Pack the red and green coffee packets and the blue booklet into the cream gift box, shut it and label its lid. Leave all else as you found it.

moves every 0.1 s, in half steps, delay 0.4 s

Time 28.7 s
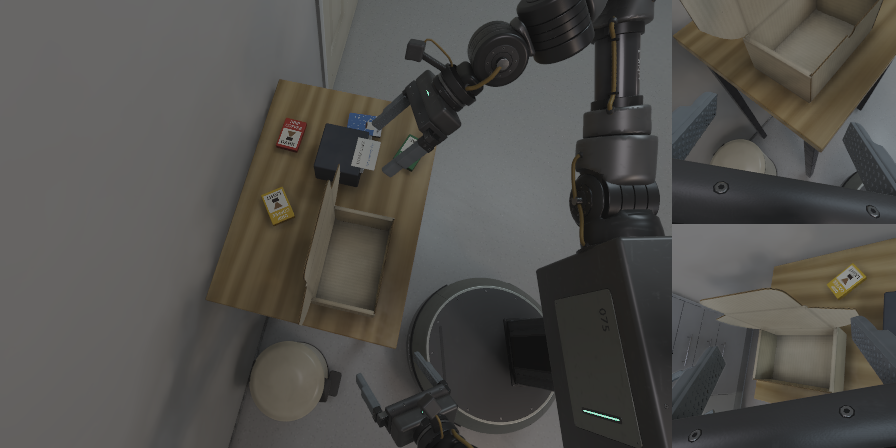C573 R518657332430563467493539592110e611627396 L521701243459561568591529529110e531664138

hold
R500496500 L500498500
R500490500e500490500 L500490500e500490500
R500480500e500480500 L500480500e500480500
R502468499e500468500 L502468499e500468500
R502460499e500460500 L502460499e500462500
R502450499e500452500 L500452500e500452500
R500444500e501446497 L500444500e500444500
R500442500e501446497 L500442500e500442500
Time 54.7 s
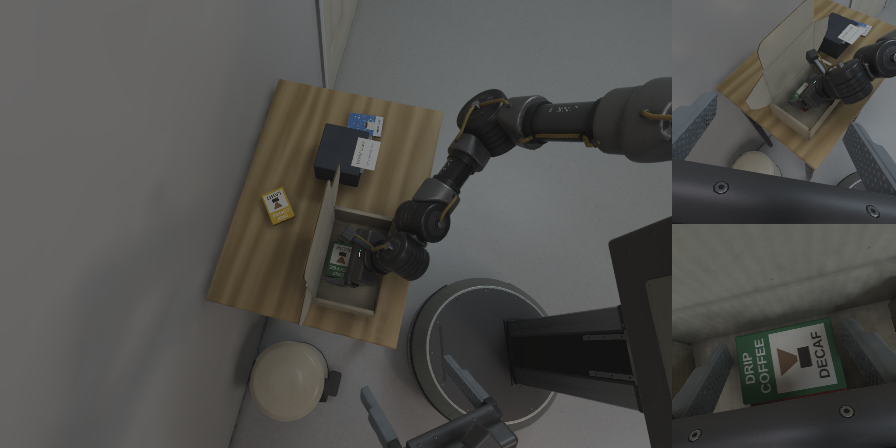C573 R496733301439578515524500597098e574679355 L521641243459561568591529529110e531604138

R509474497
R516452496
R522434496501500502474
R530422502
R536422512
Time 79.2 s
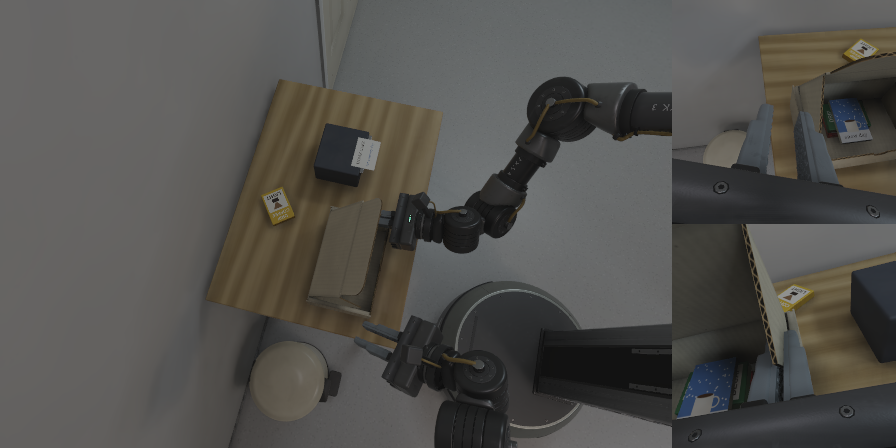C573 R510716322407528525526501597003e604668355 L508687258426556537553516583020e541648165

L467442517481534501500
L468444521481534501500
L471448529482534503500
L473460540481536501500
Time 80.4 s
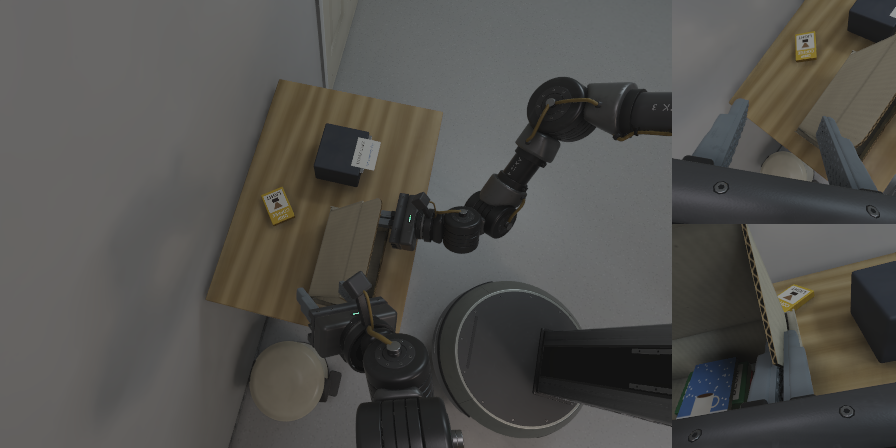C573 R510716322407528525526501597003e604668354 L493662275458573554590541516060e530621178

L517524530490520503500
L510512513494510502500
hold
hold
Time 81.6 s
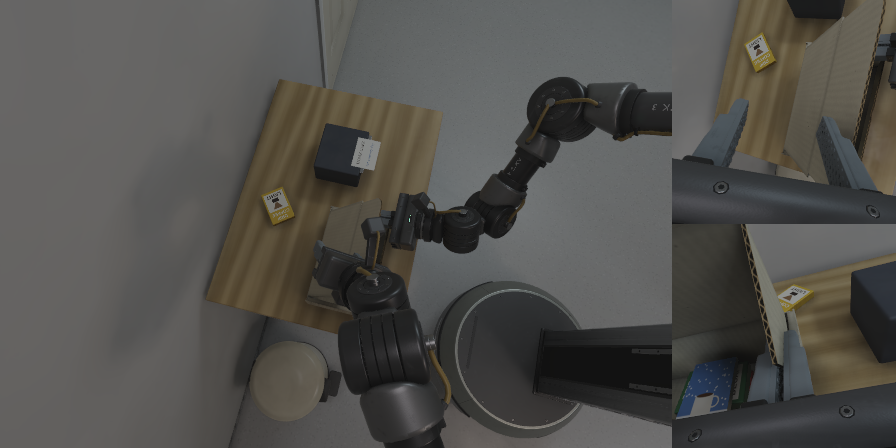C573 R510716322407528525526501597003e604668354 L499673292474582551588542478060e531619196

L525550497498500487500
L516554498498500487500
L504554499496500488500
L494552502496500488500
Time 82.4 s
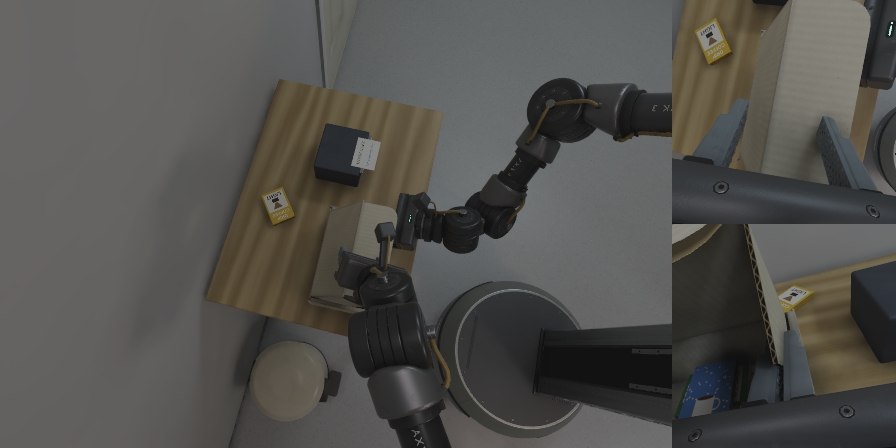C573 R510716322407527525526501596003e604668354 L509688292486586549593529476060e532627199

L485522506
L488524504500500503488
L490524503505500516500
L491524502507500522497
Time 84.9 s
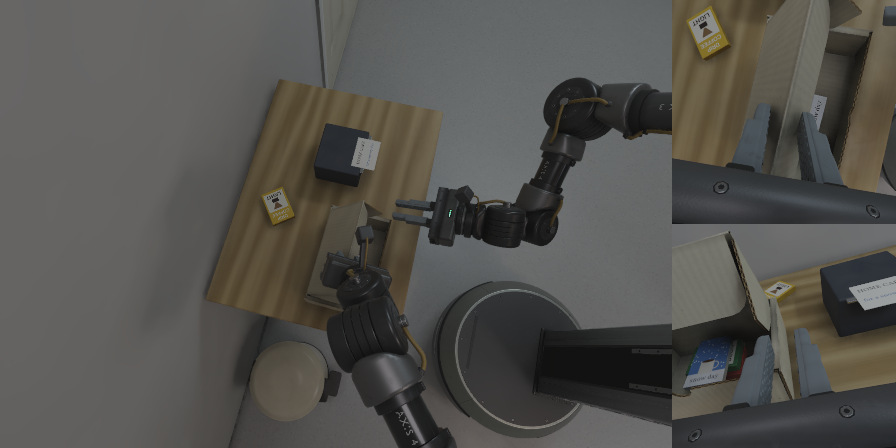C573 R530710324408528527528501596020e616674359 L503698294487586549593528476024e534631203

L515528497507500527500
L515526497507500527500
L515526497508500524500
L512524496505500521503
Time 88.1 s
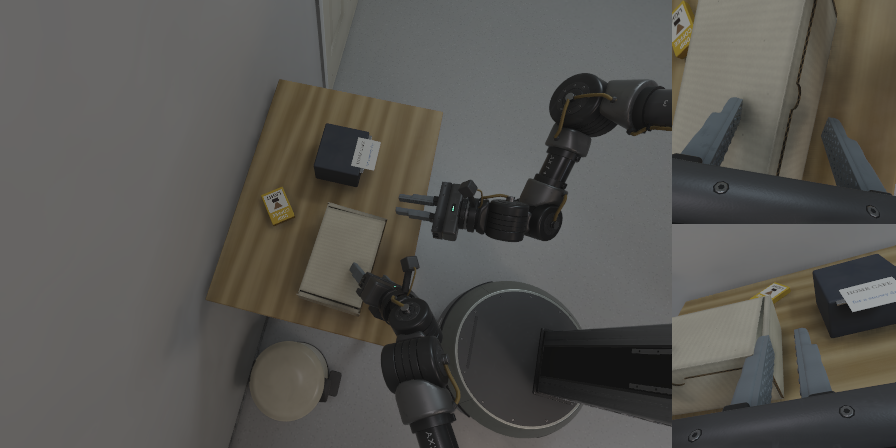C573 R531710326408528527529501596020e619675361 L515721290470578555582550474070e540651190

L500506500
hold
hold
R499502506504498499512 L502494499
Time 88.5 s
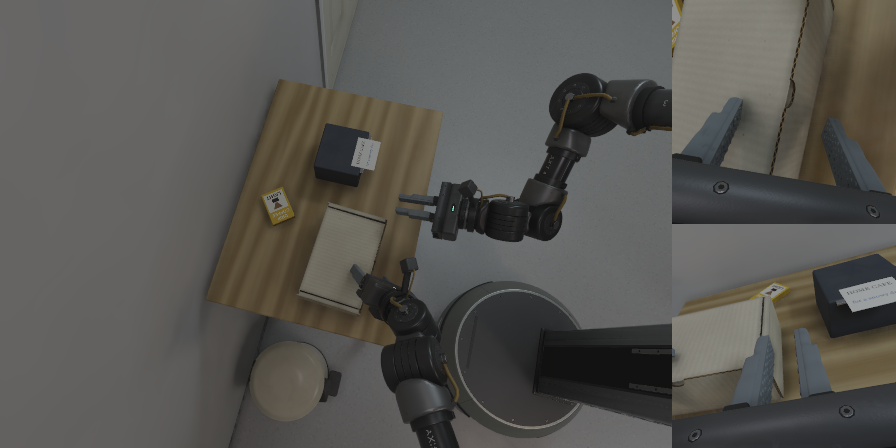C573 R531710326408528527529501596020e619675361 L515724290470578555583550474070e541653190

R500502513509494496500e513494518 L502482499
R498500521517488493500 L500460500
R499500528523482491500 L499442496500498497500
R501500534529480489500 L504430485504492495500
R500500537530478487500 L504430472506484491500
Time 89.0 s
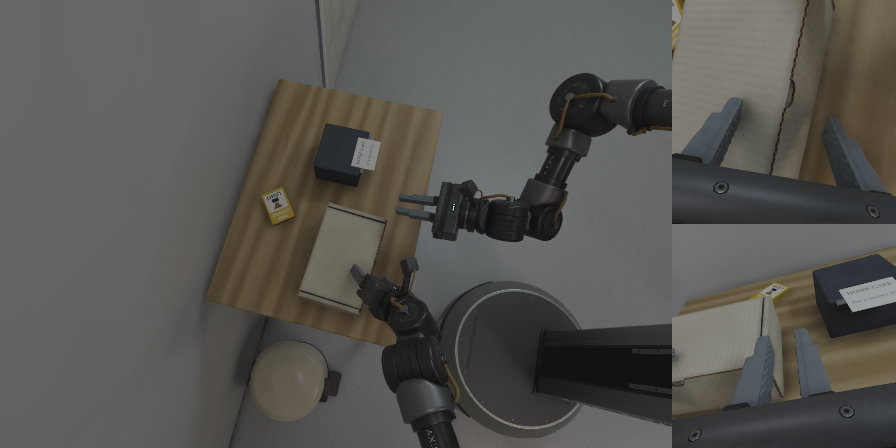C573 R531710326408528527528500596020e619674361 L515724290470578555583550474070e541653190

R502500536530478487500 L508432457509478486500
R503498538530478487500 L511436444511474482500
R503498538532478486500 L514442435510472480500
R503498538532478486500 L514446432510470480500
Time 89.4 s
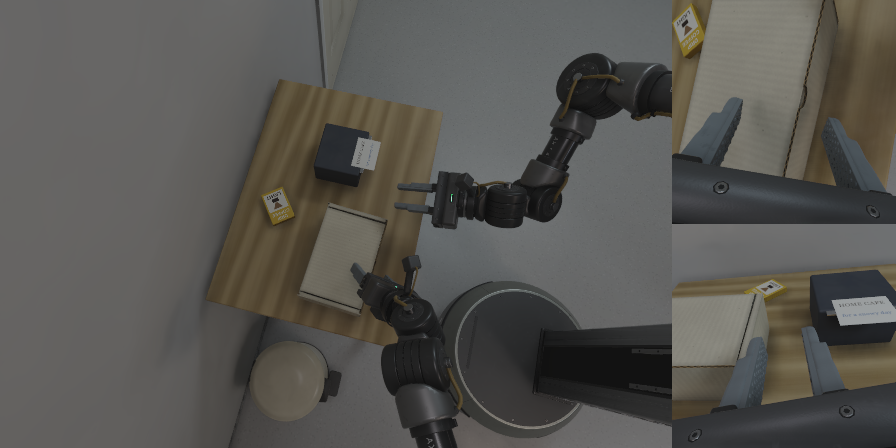C573 R531710332407530522518484597032e621669369 L515714289470578555584549476070e539648188

R505498536530478487500 L516452431510470480500
R506498538530478487500 L515460429513468480500
R506498538530478487500e508448534 L503472433513468480500
R505498536530478487500e507446532 L485486439513468483500
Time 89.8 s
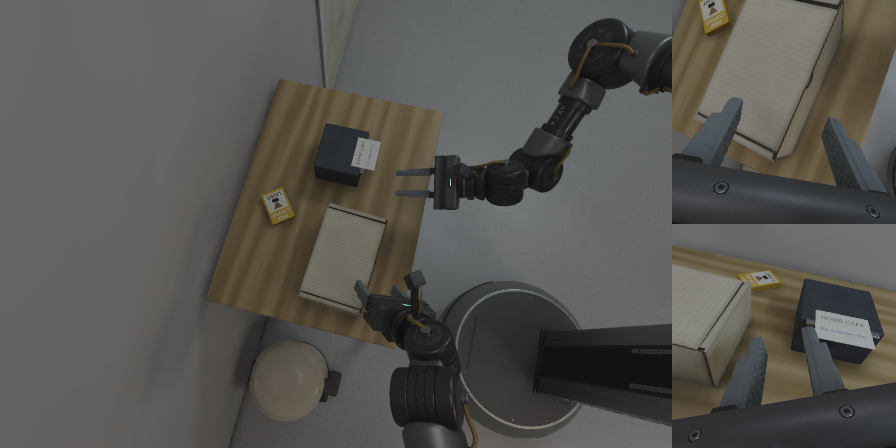C573 R531710339407534515501462593032e624659379 L518701278470578555592540494070e537644177

R503498538529478486500 L460500453513470483500
R503500538529478486500 L441510467514470485500
R505500541532480486500 L426512477514468485500
R504500539530480487500 L426512480514468485500
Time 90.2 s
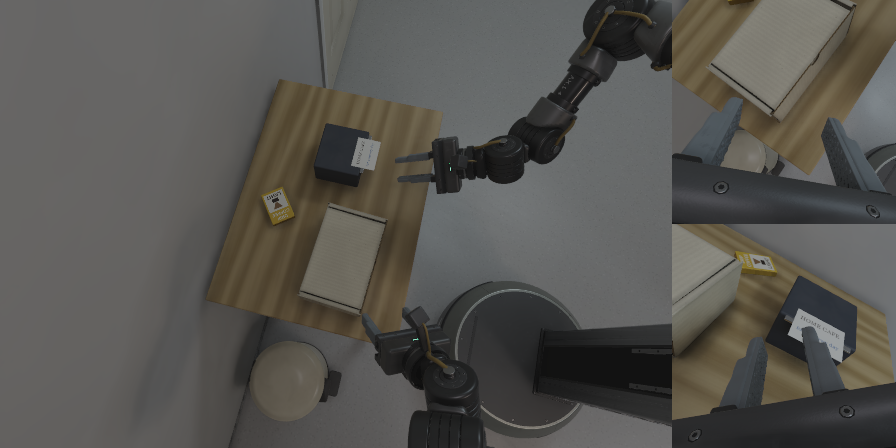C573 R532710347409540509483444581032e626649387 L520693264468577555595527518070e538641164

R503500538530478487500 L428504476514470485500
R501502539530478487500 L434500472513474488500
R495506534530478487500 L450496472508480491500
R491510532532478486500 L468494477505486494500
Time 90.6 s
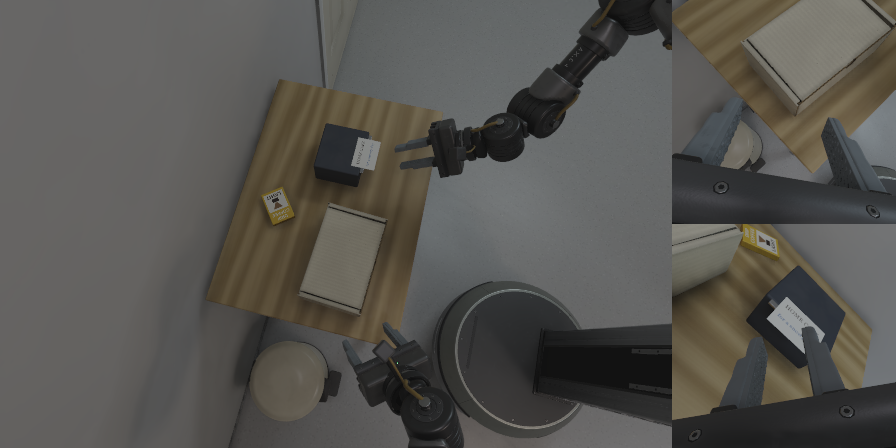C573 R533710355412547505467430563032e628640392 L509694257464576555591513540070e540642156

R485514526530480487500 L485494486
R481516519526482488500 L495498496
R483516510520486490500
R486512505515490494500
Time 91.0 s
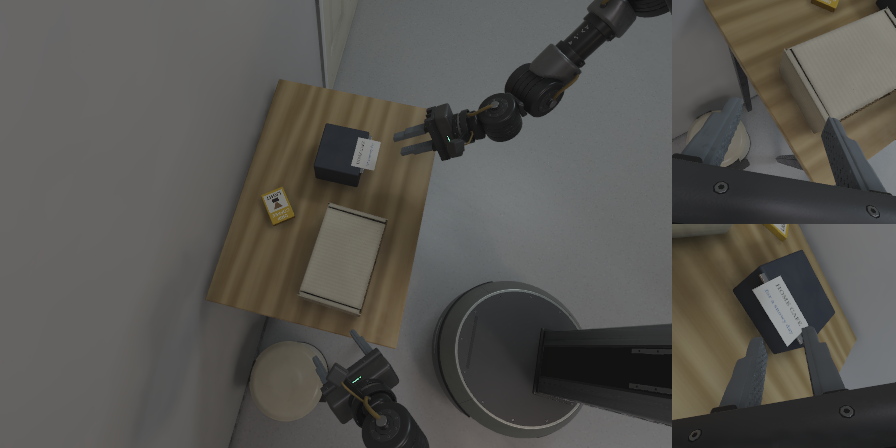C573 R533710362416554503452422541032e629633395 L496694252461575554582501557070e541642154

hold
hold
hold
hold
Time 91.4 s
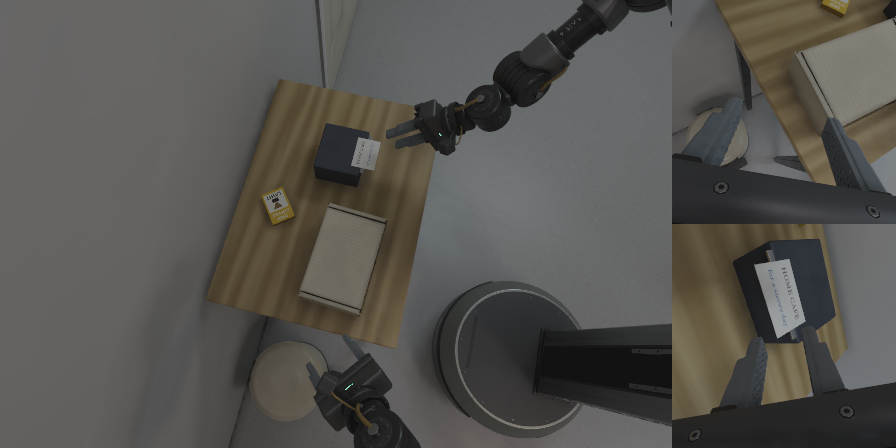C573 R530713366420560503442421520032e625630394 L494693250461575554581500559070e541642153

hold
R492506499
R483514500
R476520501
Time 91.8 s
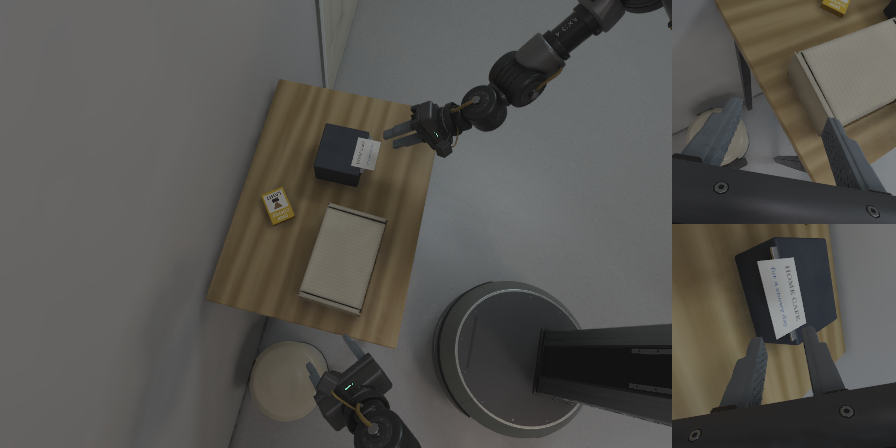C573 R529714367420560503441421516032e624630393 L494693250461575554581500559070e541642153

R472522503
R476518501500502500500
R484512499e479504488
R494506499
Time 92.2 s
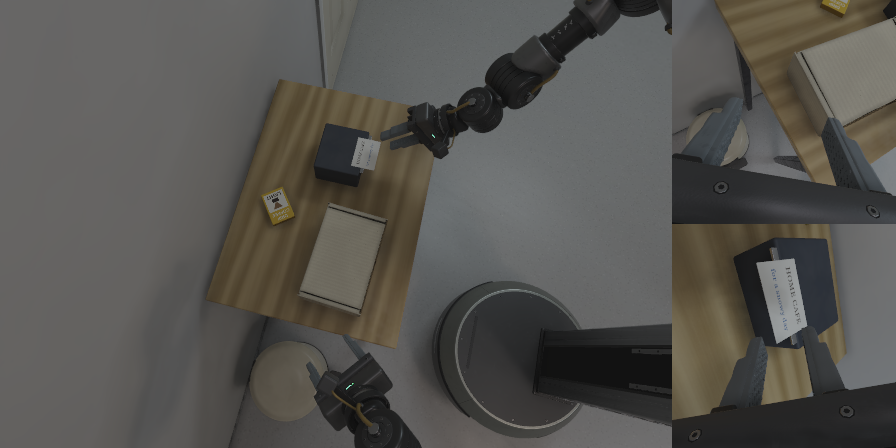C573 R527716367420560503441421516032e622631392 L494693250461575554581500559070e541642153

hold
hold
R500498500500500500468
hold
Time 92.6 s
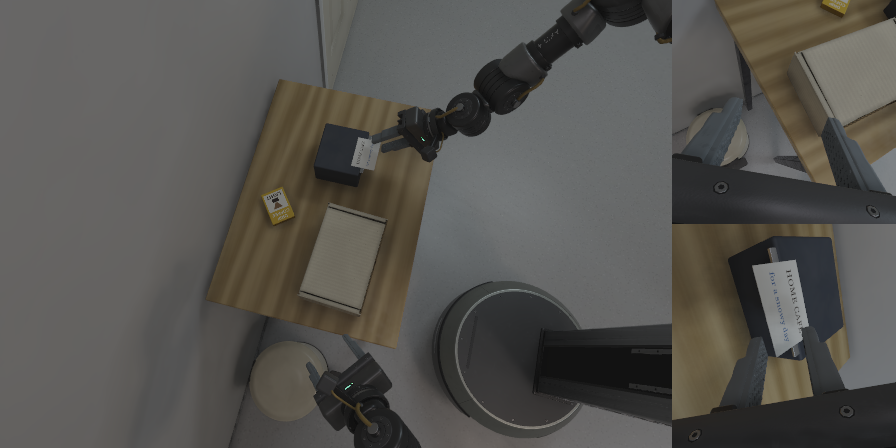C573 R523719367421561504441421516032e618633390 L494693250461575554581500559070e541642153

hold
hold
R500500500
hold
R502502499502498499500
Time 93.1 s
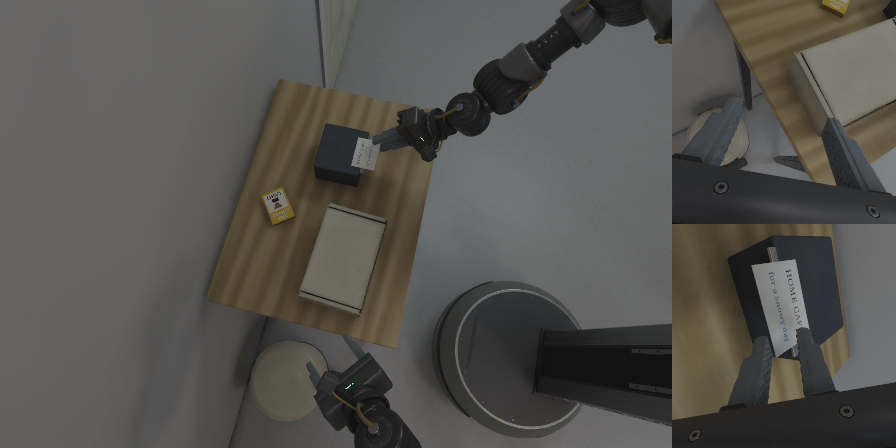C573 R523719367421561504441421516016e617633389 L494693250461575554581500559070e541642153

R502498499512498496500
R503492498520500493500
R505482496518500494500
R508476497510498497500
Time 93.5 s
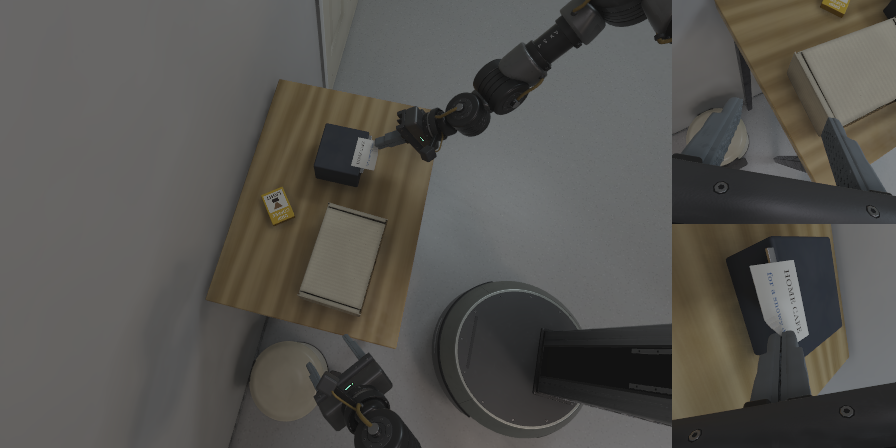C573 R522719367420560504441421516000e617633389 L494693250461575554581500559070e541642153

R509474496
hold
hold
hold
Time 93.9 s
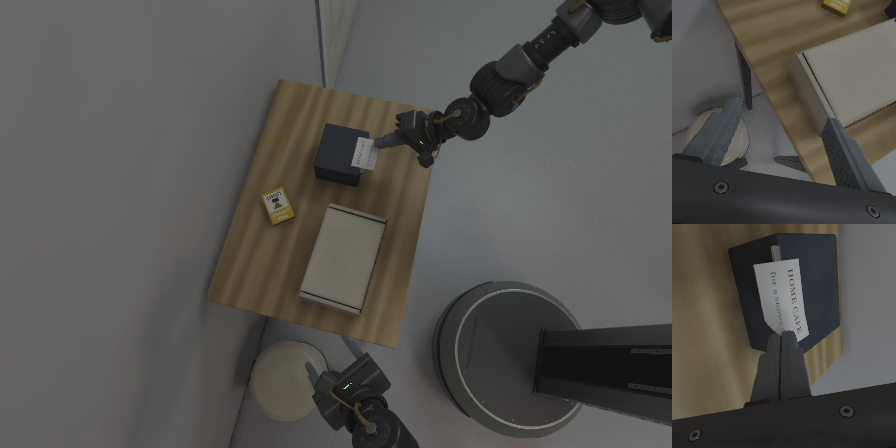C573 R522719367423563511437422508000e615631389 L493694250461575554581500559070e541642153

hold
hold
R498500501
R498498501
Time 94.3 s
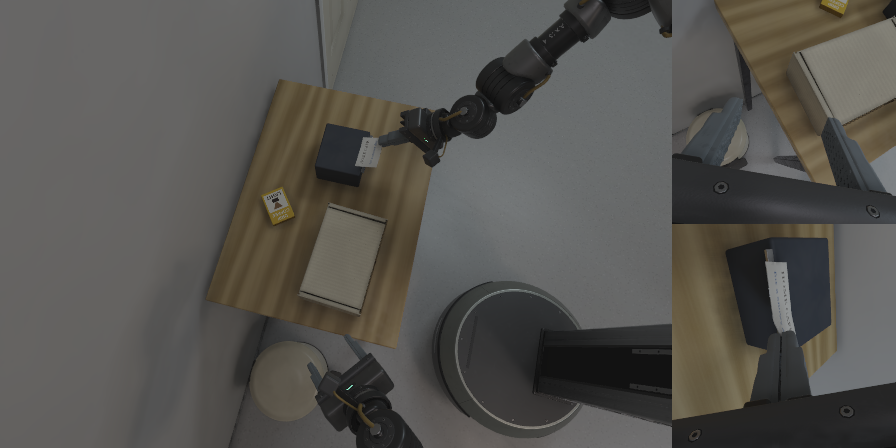C573 R524715366422562511438422507000e616629390 L495693250461575554581500559070e541642153

hold
hold
R500502500
hold
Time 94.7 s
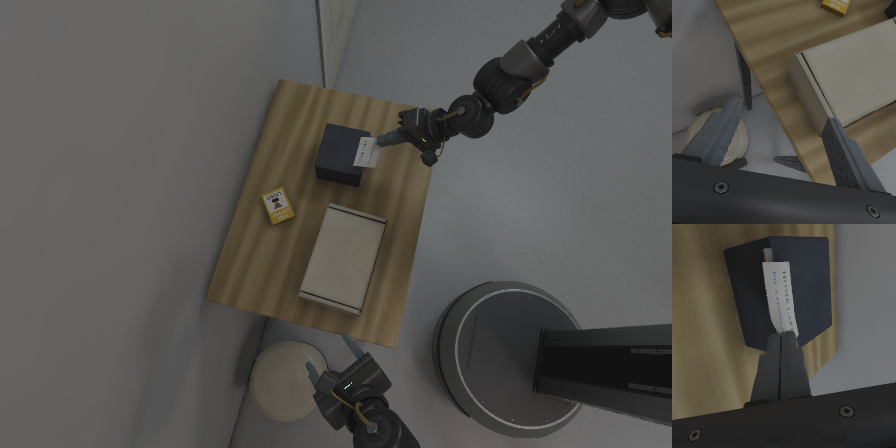C573 R523716367423562510438422507000e616629390 L494694250461575554581500559070e541642153

hold
R500488493
R495476484499502498500
R488462467496502495500
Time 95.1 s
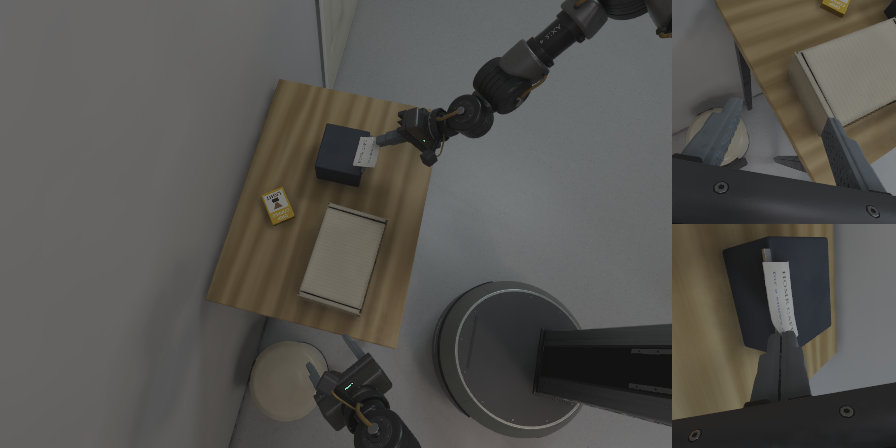C573 R523716367423562510438422507000e616629390 L494693250461575554581500559070e541642153

R481458447495502494500
R473464423492502493500
R468474407491504492500
R466484401491504492500
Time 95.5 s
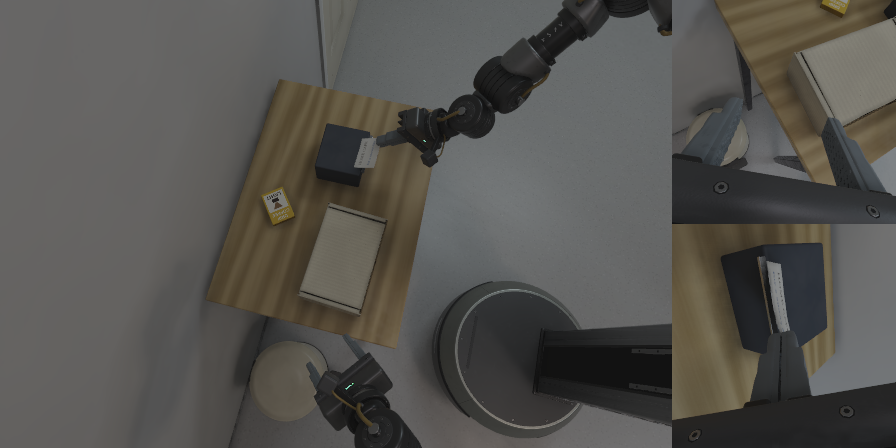C573 R523713365423563511438422508000e615628390 L494693250461575554581500559070e541642153

R465490399492504493500
R467494398494502492500
R467494398494502492500
R467494398492504493500
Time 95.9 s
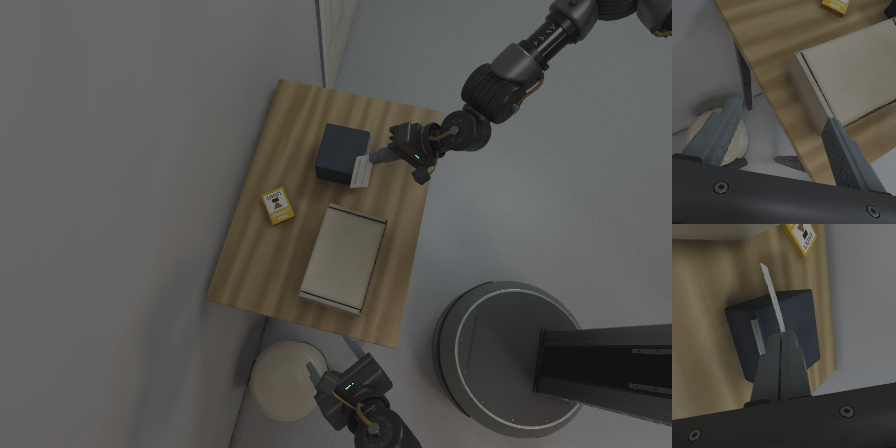C573 R517706349426567508434426513000e607625386 L494693250461575554581500559070e541642153

R467498398491504492500
R469502404492504493500
R471506414492502493500
R479510438
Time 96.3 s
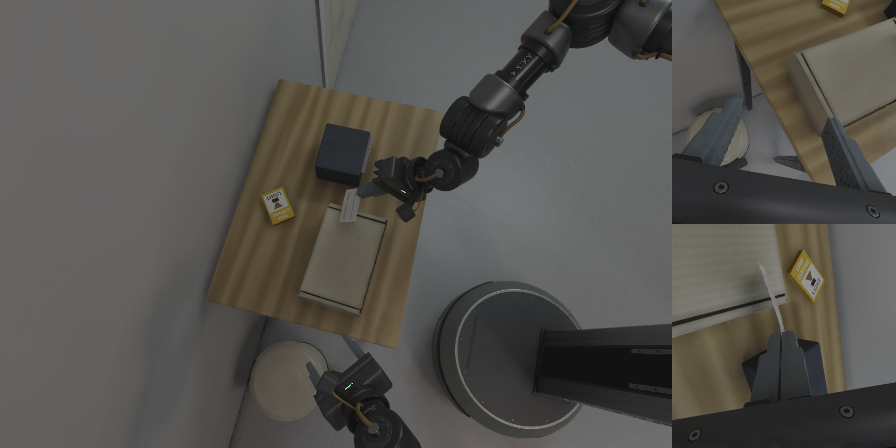C573 R510705328430571507431430518000e594626374 L494693250461575554581500559070e541642153

R487510462498502497500
R496506481
R500502493499500498500
hold
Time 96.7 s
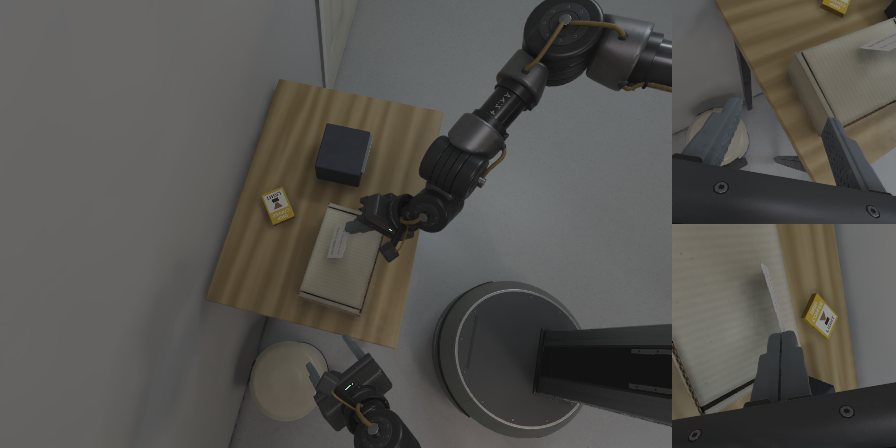C573 R504706310434575504428435523000e583628359 L494693250461575554581500559070e541642153

hold
hold
hold
R501498502
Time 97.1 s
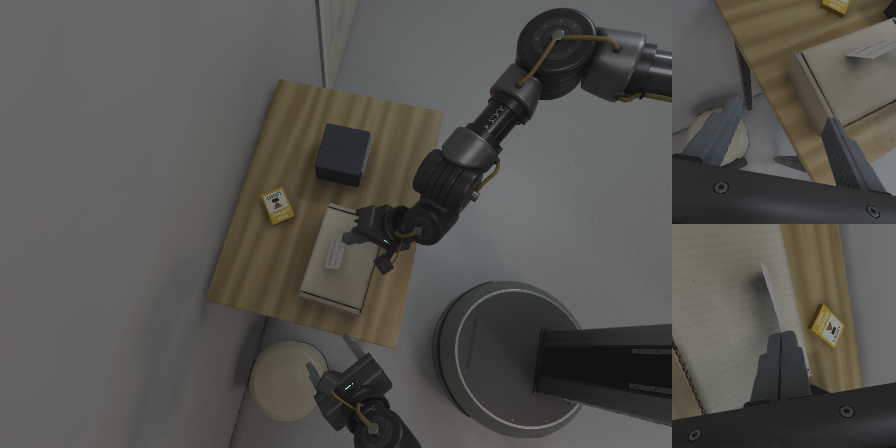C573 R503707306435576504427436524000e580630354 L494693250461575554581500559070e541642153

R503498500
R503498500
R503498500
hold
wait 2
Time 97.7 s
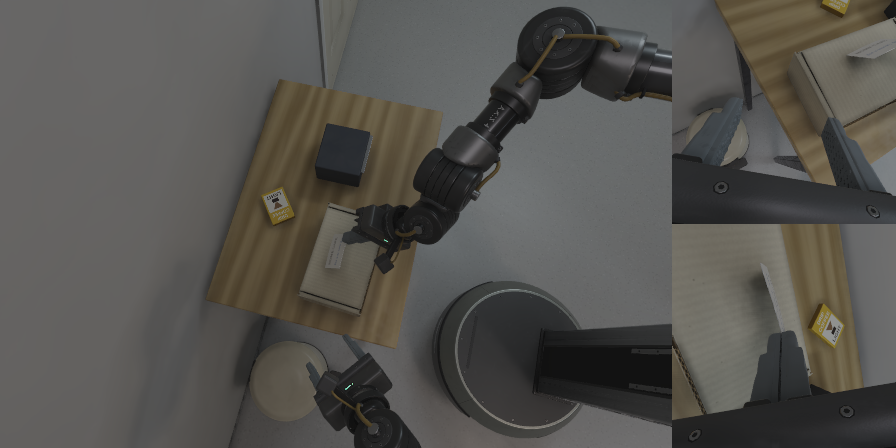C573 R503707306435576504427436524000e580629354 L494693250461575554581500559070e541642153

R502516499
R505532496500498503500
R512542493
R518540494
R518536494
R514528495
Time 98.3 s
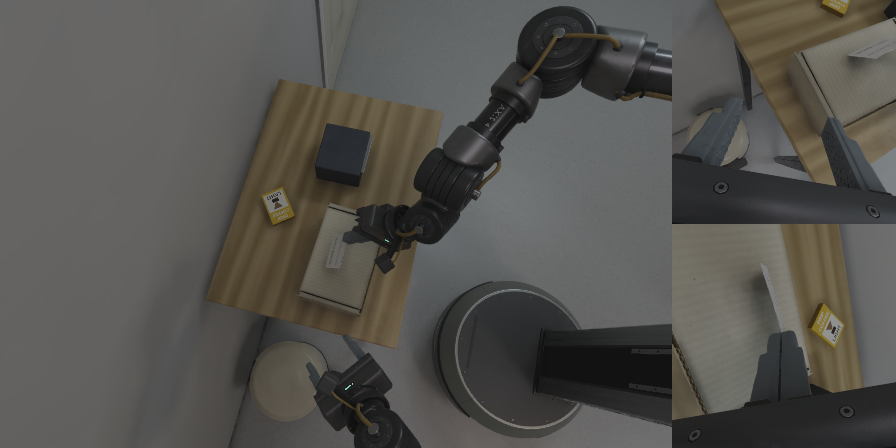C573 R503707306435576504427436524000e580630354 L494693250461575554581500559070e541642153

R509520496
R504512499
R502508499
hold
